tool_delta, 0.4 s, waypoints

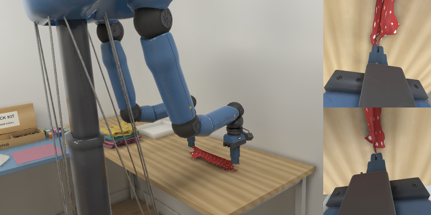R 283 514 1230, -1 100 0, 79 0 62, 2. L 117 513 1484, 0 100 0, -83 0 -56, 2. Base. Camera 1368, -1 20 98, 100 7 0

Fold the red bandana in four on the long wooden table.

R502498485496499501499 L501502485504499499498 B500500500
